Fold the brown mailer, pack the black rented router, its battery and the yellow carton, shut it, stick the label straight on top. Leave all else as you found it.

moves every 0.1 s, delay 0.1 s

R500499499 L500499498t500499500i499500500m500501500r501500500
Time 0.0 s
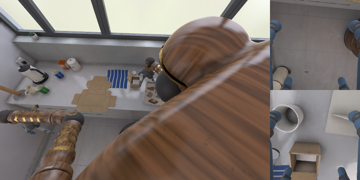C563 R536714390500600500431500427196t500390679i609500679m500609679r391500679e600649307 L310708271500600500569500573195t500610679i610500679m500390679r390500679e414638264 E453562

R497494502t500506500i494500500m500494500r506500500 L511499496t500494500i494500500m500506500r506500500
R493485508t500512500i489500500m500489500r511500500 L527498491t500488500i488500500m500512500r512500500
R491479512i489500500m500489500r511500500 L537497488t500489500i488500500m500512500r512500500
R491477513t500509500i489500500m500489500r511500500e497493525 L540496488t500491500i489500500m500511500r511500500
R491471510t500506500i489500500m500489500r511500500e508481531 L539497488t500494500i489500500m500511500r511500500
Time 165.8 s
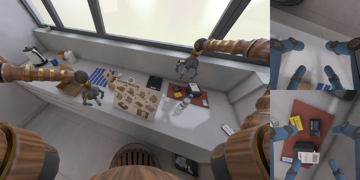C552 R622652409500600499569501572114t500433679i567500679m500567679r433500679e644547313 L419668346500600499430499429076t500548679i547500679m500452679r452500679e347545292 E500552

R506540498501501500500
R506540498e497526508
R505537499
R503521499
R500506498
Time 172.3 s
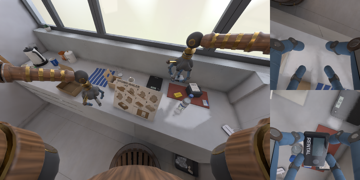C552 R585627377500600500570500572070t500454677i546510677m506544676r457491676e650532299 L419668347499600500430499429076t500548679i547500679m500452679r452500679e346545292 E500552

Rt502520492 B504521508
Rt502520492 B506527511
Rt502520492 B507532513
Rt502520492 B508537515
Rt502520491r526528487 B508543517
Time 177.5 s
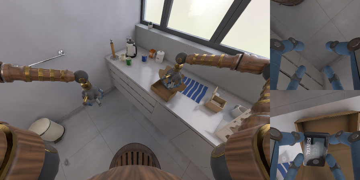C552 R585666388499600499520501598070t500454677i546510677m506544676r457491676e646561313 L419667347500600500430499429076t500548679i547500679m500452679r452500679e347545292 E500552

R500519505501491500500t502520492e494514507
Rt502520492e498505503
Rt502520492
Rt502520492
R501504500t502520492
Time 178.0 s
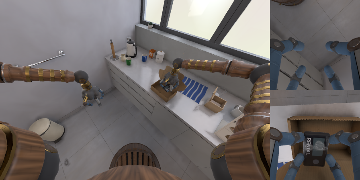C552 R585674391500600500508500600070t500454677i546510677m506544676r457491676e645565314 L419668346500600500430499429076t500548679i547500679m500452679r452500679e347545292 E500552

R502519502t502520492
R503532502500501500500t502520492e492521508
R504537502t502520492e491522508
R503535503t502520492e491524507
R502530501t502520492e493523504
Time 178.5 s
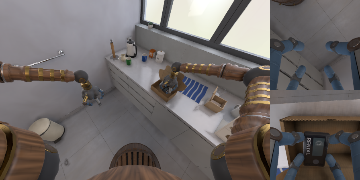C552 R586688392500600499509501600070t500454677i546510677m506544676r457491676e642575316 L419668346500600499430499429076t500548679i547500679m500452679r452500679e347545292 E500552

R502524500t502520492e495519502
R501517500t502520492e494512504
R501512499t502520492
R500509499t502520492
R499508499t502519492
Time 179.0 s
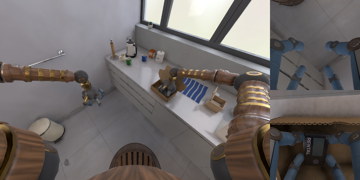C552 R587699393500600500509500600070t500454677i546510677m506544676r457491676e641581317 L419668346500600500430499429076t500548679i547500679m500452679r452500679e347545292 E500552

R499505499t502519492
Rt501513496i476485491m489479492r520514493
Rt500503499i495496499m496495499r504504499
Rt500499500i501500500m500501500r499500500
Rt500499500m499502500r498501500
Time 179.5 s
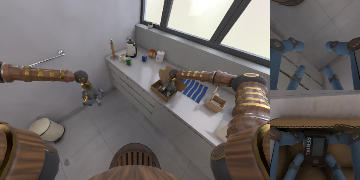C552 R587701393500600500509500600072t500453677i547511677m507544676r457489676e640582317 L419668346500600499430499429076t500548679i547500679m500452679r452500679e347545292 E500552

Rt500498500i502499500m499502500r498502500
Rt500498500i502498500m499502500r497502500
Rt500492500i507496501m497509501r490504501
Rt500487501i512492501m495514501r485505502
Ri511491501m494513501r486508502
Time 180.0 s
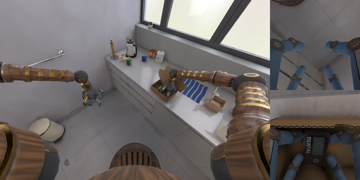C552 R587701393500600500509500600089t500445677i554508678m505553677r447493677e640582317 L419668346500600499430499429076t500548679i547500679m500452679r452500679e347545292 E500552

Rt500495501i506493501m496507501r493506502
Rt500500501
Ri500498501m499500501r500502501
hold
Rr500501500
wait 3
R501500499
R501500500
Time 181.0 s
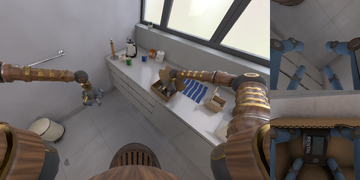C552 R587701393500600500509500600101t500440679i561500679m500560679r440500679e640582317 L419668347500600499430499429076t500548679i547500679m500452679r452500679e347545292 E500552

hold
hold
R500490499 L515491512t500501500i501500500m500499500r499500500
R500481499 L530483526500499500500t500502500i502500500m500498500r498500500
R500475499e502485500 L536479531e526497537
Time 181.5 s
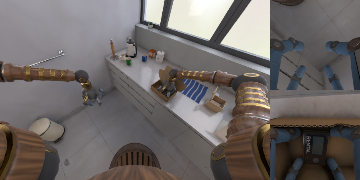C552 R587699393500600500509500600101t500440679i561500679m500560679r440500679e642580317 L424665351500600500430500429077t500548679i548500679m500452679r452500679e351545298 E500552

R499472498e503482500 L536480531500499500500t500502500i502500500m500498500r498500500e528496536
R498463496e504478499 L536479530e529497534
R495456494e505475498 L535479529501499500500t500502500i502500500m500498500r498500500e528499531
R493451494e504473498 L534479529501499500500r499500500e529499530
R493451493e502473498 L534480530t500502500i502500500m500498500r498500500e530500529
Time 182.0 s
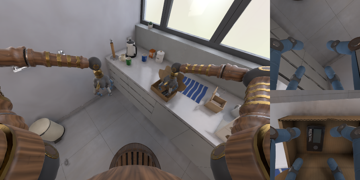C552 R585679391500600501509499600101t500440679i560500679m500560679r440500679e644566314 L443654368499600499431499427082t500551679i550500679m500449679r449500679e366542315 E500552

R493450494e502473497 L534480531500499500500e531500528
R494449494e501473497 L534480530t500502500i502500500m500498500r498500500e532499526
R494449495e500473497 L534480530501499500500e533500525
R493449495e498474497 L535480530t500502500i502500500m500498500r498500500e534501524
R493449495e497474498 L534480529501499500500t500501500e536501523
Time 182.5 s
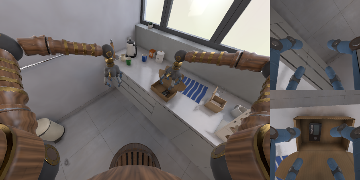C552 R582652388500600501509499600101t500440679i560500679m500560679r440500679e646550310 L462644385499600499433499426087t500553679i553500679m500447679r447500679e383541328 E500552

R492450499499499500500t500501500i498500500m500498500r502500500e494477500 L534480529t500502500i502500500m500498500r498500500e537501522
R488457512500494500500t500504499i494500499m500495499r506500499e486484511 L534479530501499500500t500501500e538502520
R484467527500490500500t500502500i498500500m500498500r502500500e477494522 L533480530t500502500i502500500r498500500e540503520
R482479539499487500500t500504499i494500499m500494499r506500499e470503531 L533481531501499500500t500501500r499500500e542503518
R480487545499486500500t500511498i485500497m500485497r515500497e465509535 L534481531501498499500t500502500i502500500m500498500r498500500e544503517
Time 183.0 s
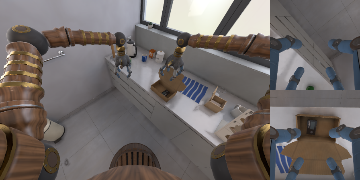C552 R576630396500600500499500600095t500443678i557500679m500557678r443500679e638542317 L481633403499600499434498425091t500555679i555500679m500445679r445500679e404541339 E500552

R480491546500485500500t500500501i499500500m499500500r501500500e462511535 L534480530t500501500r499500500e546504515
R481491545501485500500t500507499i490500498m500490498r510500498e460511533 L531480527e545505513
R482491545502485499500t500499502i504500502m500504502r496500502e457511532 L518487515
R483491542502486499500e455511531 L505495503
R487494525501492499500t500498501m500504502
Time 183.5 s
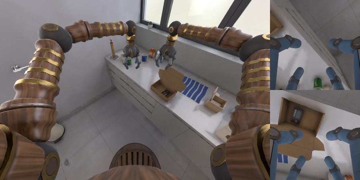C552 R566625421499600499470501595080t500450678i549500678m500549678r452500678e617546332 L495624415500600499435499424094t500557679i556500679m500443679r444500679e420541343 E500552

hold
hold
hold
R501500499501500500500
hold
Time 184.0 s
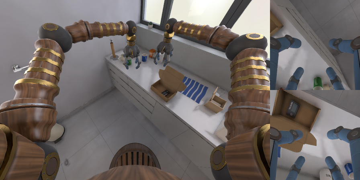C552 R564624426500600500466500594085t500448679i552500679m500552679r449500679e615546334 L495624415500600500435500424094t500557679i556500679m500443679r444500679e420541343 E500552

L498500500
L497500500
hold
L499499498
hold
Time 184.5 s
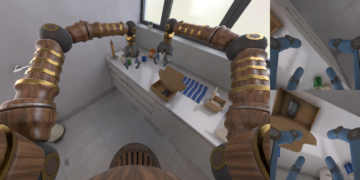C552 R564624426500600500466500594085t500448679i552500679m500552679r449500679e615546334 L495625415500600500435500424094t500557679i556500679m500443679r444500679e420541343 E500552

hold
B500499499
B500496497
B500491494
B500486491
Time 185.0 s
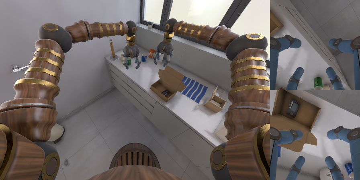C552 R565624426500600500466500594085t500448679i552500679m500552679r449500679e617546333 L495625415500600500435500424094t500557679i556500679m500443679r444500679e422541343 E500552

B500481487
B500477483
B501472481
B501468478
B500464475
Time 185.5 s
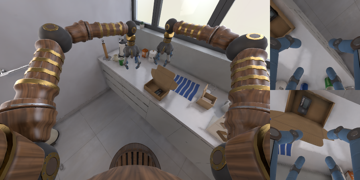C552 R565624426500600500466500594085t500448679i552500679m500552679r449500679e619546333 L495625415500600500435500424094t500557679i556500679m500443679r444500679e423541344 E500552

B499460472
B500456469
B500453466
B500450464
B499447463
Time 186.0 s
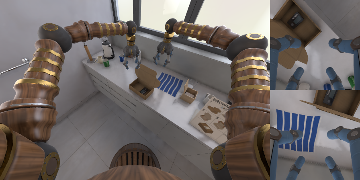C552 R565624426500600500466500594085t500448679i552500679m500552679r449500679e620546332 L495625415500600500435500424094t500557679i556500679m500443679r444500679e425541344 E500552

B499444461
B499441459
B499439457
B499438456
B499436455
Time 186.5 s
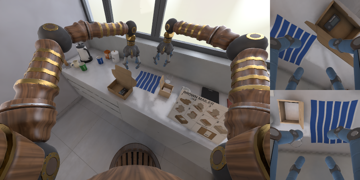C552 R564624425500600500466500594085t500448679i552500679m500552679r449500679e621546331 L495625415500600500435500424094t500557679i556500679m500443679r444500679e426541344 E500552

B499435454
B499435454
B499434453
B498434453
B498434454
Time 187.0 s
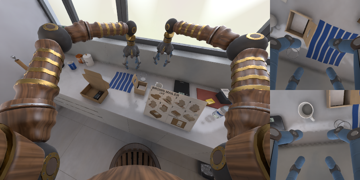C552 R564624425500600500466500594085t500448679i552500679m500552679r449500679e616546333 L495625415500600499435499424094t500557679i556500679m500443679r444500679e420541343 E500552

B499435454
B499436455
B499437456
B499439457
B499441458
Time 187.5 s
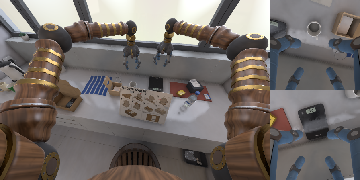C552 R564624425500600500466500594085t500448679i552500679m500552679r448500679e620546331 L495625415500600499435499424094t500557679i556500679m500443679r444500679e425541344 E500552

B499443459
B500445462
B500449464
B500452466
B500455468
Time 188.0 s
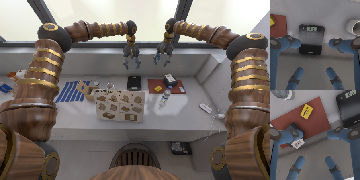C552 R564624426499600500466500594085t500448679i552500679m500552679r448500679e619546332 L495625415500600500435499424094t500557679i556500679m500443679r444500679e423541344 E500552

B500458471
B499463473
B500467476
R498498498 B500471480
B500475483
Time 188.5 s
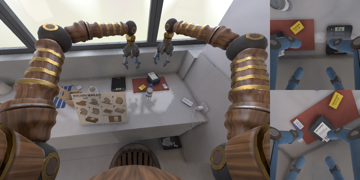C552 R564624426499600500466500594085t500448679i552500679m500552679r448500679e615546334 L495625415500600500435499424094t500557679i556500679m500443679r444500679e419541343 E500552

B500480486
B501484489
B501489492
B500494495
hold
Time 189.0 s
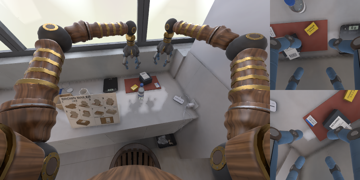C552 R564624426499600500466500594085t500448679i552500679m500552679r448500679e615546333 L495625415500600500435499424094t500557679i556500679m500443679r444500679e419541343 E500552

hold
hold
hold
hold
R501518497 L501517497
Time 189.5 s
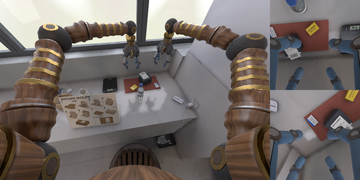C552 R564624426500600500466500594085t500448679i552500679m500552679r448500679e616546334 L495625415500600500435500424094t500557679i556500679m500443679r444500679e420541343 E500552

R501536496 L501534496
R502543497e499525504 L502542496e505524505
R502542497e498522504 L502540497e506522504
R501541495500501500500e498524503 L502539495500501500500e506525504
R502541495e497526503 L501539495e507525504
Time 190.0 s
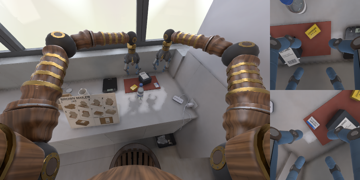C552 R565644424500600499466500594085t500448679i552500679m500552679r448500679e617558334 L496644414500600499435499424094t500557679i556500679m500443679r444500679e421552345 E500552

R502541496e496526503 L501539495e506526503
R502542496e495527503 L502539496e506526502
R501542496e494527503 L502540496e507526502
R501539496501501500500e494525502 L502537496501501500500e507525503
R500522497 L501522496e506518501
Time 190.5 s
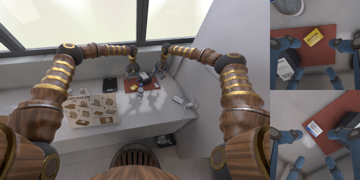C552 R567670423499600499467500595085t500448679i552500679m500552679r448500679e617571335 L498668412499600499434499425094t500557679i556500679m500443679r444500679e423565346 E500552

R500505498 Le505508501
L498498498
hold
L499500499
hold
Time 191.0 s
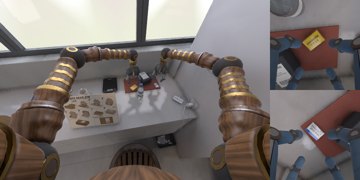C552 R567672423499600500468500595085t500448679i552500679m500552679r448500679e617571335 L498670412499600500434499425094t500557679i556500679m500443679r444500679e423566347 E500552

hold
R498499499
hold
hold
hold
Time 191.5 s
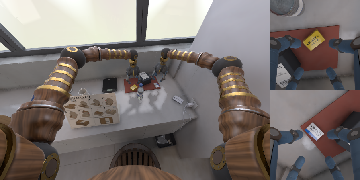C552 R567672423499600500468500595085t500448679i552500679m500552679r448500679e617572335 L498670412499600500434499425094t500557679i556500679m500443679r444500679e423566346 E500552

R500516499 L499516499
R500533499 L499534499e511525501
R499541499 L500542499e511527499
R499538499 L499538499e511524499
R499530498 L499529498
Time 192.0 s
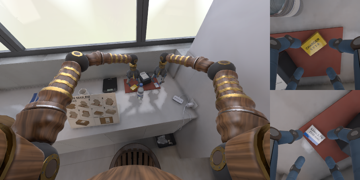C552 R567686423499600499468500595085t500448679i552500679m500552679r448500679e613582335 L498684412499600499434499425094t500557679i556500679m500443679r444500679e427576346 E500552

R499520498 L499520498
R499515498 L499516497
R499514499 L499515498
R499514499 L499515499
R499513499e488509504 L499513499
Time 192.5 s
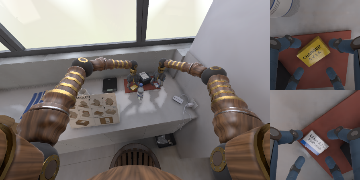C552 R567698423499600500468500595085t500448679i552500679m500552679r448500679e610589335 L498696412499600499434499425094t500557679i556500679m500443679r444500679e429583346 E500552

R499507499 L499507499
hold
hold
Rt500503500i497500500m500497500r503500500 Lt500497500i497500500m500504500r503500500
Rt500505500i495500500m500495500r505500500 Lt500495500i495500500m500506500r505500500
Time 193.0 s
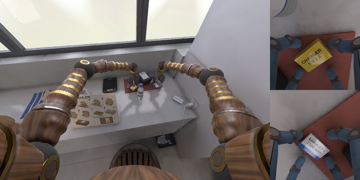C552 R567701423499600500468500595085t500448679i552500679m500552679r448500679e610589336 L498699412499600500434499425094t500557679i556500679m500443679r444500679e430584346 E500552

Rt500505500i495500500m500495500r505500500 Lr505500500
Rt500505500i495500500m500495500r505500500 Lt500495500i495500500m500506500r505500500
Rt500505500i495500500m500495500r505500500 Lt500495500i495500500m500506500r505500500
Rt500505500i495500500m500495500r505500500 Lt500495500i495500500m500506500r505500500
Rt500505500i495500500m500495500r505500500 Lt500495500i495500500m500506500r505500500
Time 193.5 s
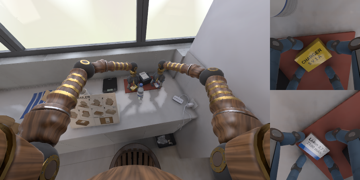C552 R567701423499600500468500595070t500456679i545500679m500545679r456500679e610589336 L498699412499600500434499425077t500549679i549500679m500452679r451500679e430584346 E500552

Rt500505500i495500500m500495500r505500500 Lt500495500i495500500m500506500r505500500
Rt500501500i495500500m500499500r505500500 Lt500501500i495500500m500501499r505500500
Ri495500500r501500500 Lt500501500i495500500m500501499r505500500
Ri495500500 Li495500500r505500500
Ri495500500 Li495500500r505500500
